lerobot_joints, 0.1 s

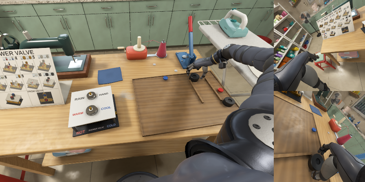R joints 78 79 -111 48 154 -57 -89, 446 -658 42, -1 0 -100, 84 54 0, 66, tips 15 7 124, 23 87 125, 6 87 125, -10 40 66, -22 39 59. L joints -38 62 86 134 85 -104 23, 291 466 314, 0 0 -100, -98 -18 0, 96, tips 15 12 123, 21 -106 124, 4 -106 125, -13 -107 122, -28 -104 102. Torso joints 649. Base. Head -30 50. Camera 117 -39 596, 56 -32 -77, -50 -87 0
{"right_j1.pos": 77.5, "right_j2.pos": 78.9, "right_j3.pos": -111.1, "right_j4.pos": 47.6, "right_j5.pos": 153.7, "right_j6.pos": -57.0, "right_j7.pos": -89.4, "right_grip.pos": 69, "right_thumb_x.pos": 14.8, "right_thumb_y.pos": 6.5, "right_thumb_z.pos": 124.3, "right_index_x.pos": 23.5, "right_index_y.pos": 87.3, "right_index_z.pos": 125.4, "right_middle_x.pos": 6.1, "right_middle_y.pos": 87.3, "right_middle_z.pos": 125.4, "right_ring_x.pos": -9.5, "right_ring_y.pos": 40.5, "right_ring_z.pos": 66.1, "right_little_x.pos": -21.7, "right_little_y.pos": 38.9, "right_little_z.pos": 59.5, "left_j1.pos": -38.0, "left_j2.pos": 61.9, "left_j3.pos": 85.9, "left_j4.pos": 133.6, "left_j5.pos": 85.2, "left_j6.pos": -103.9, "left_j7.pos": 23.0, "left_grip.pos": 100, "left_thumb_x.pos": 15.1, "left_thumb_y.pos": 12.1, "left_thumb_z.pos": 123.1, "left_index_x.pos": 21.1, "left_index_y.pos": -105.7, "left_index_z.pos": 124.2, "left_middle_x.pos": 4.0, "left_middle_y.pos": -106.2, "left_middle_z.pos": 125.3, "left_ring_x.pos": -12.5, "left_ring_y.pos": -106.9, "left_ring_z.pos": 121.6, "left_little_x.pos": -28.1, "left_little_y.pos": -104.4, "left_little_z.pos": 102.2, "t1.pos": 649.3, "forward.pos": 0.0, "left.pos": 0.0, "turn_left.pos": 0.0, "pan.pos": -30.1, "tilt.pos": 50.1}

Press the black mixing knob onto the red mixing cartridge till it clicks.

{"right_j1.pos": 76.3, "right_j2.pos": 78.3, "right_j3.pos": -110.9, "right_j4.pos": 46.9, "right_j5.pos": 154.9, "right_j6.pos": -56.7, "right_j7.pos": -90.4, "right_grip.pos": 68, "right_thumb_x.pos": 14.9, "right_thumb_y.pos": 6.7, "right_thumb_z.pos": 124.3, "right_index_x.pos": 23.5, "right_index_y.pos": 86.8, "right_index_z.pos": 125.3, "right_middle_x.pos": 6.2, "right_middle_y.pos": 87.7, "right_middle_z.pos": 125.4, "right_ring_x.pos": -9.5, "right_ring_y.pos": 40.4, "right_ring_z.pos": 66.1, "right_little_x.pos": -21.5, "right_little_y.pos": 38.9, "right_little_z.pos": 59.5, "left_j1.pos": -38.0, "left_j2.pos": 61.9, "left_j3.pos": 85.9, "left_j4.pos": 133.6, "left_j5.pos": 85.2, "left_j6.pos": -103.9, "left_j7.pos": 23.0, "left_grip.pos": 100, "left_thumb_x.pos": 15.0, "left_thumb_y.pos": 12.0, "left_thumb_z.pos": 123.1, "left_index_x.pos": 21.1, "left_index_y.pos": -105.7, "left_index_z.pos": 124.2, "left_middle_x.pos": 4.0, "left_middle_y.pos": -106.2, "left_middle_z.pos": 125.3, "left_ring_x.pos": -12.6, "left_ring_y.pos": -106.9, "left_ring_z.pos": 121.5, "left_little_x.pos": -28.2, "left_little_y.pos": -104.4, "left_little_z.pos": 102.2, "t1.pos": 649.3, "forward.pos": 0.0, "left.pos": 0.0, "turn_left.pos": 0.0, "pan.pos": -30.0, "tilt.pos": 50.1}
